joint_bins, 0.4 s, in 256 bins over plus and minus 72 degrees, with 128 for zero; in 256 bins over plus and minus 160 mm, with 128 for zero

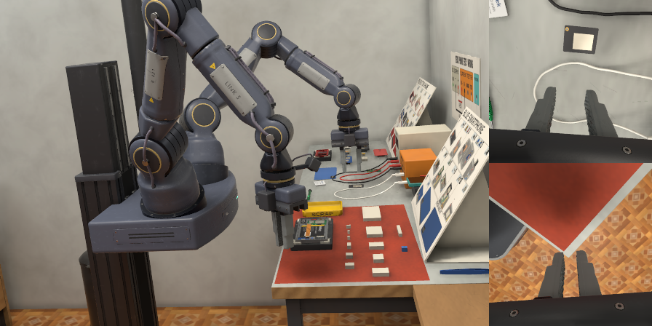R joints 12 19 -12 121 -25 35 -48, 350 -343 870, 0 0 -100, 70 -71 0, 14. L joints 26 40 21 93 -43 53 -75, 497 305 855, 0 0 -100, 100 -4 0, 33. Torso joints 506. Base. Camera 486 -1441 1286, -18 96 -22, 98 16 -10

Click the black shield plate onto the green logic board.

128 128 128 128 128 128 128 31 136 137 126 117 127 126 117 76 128 128 128 128
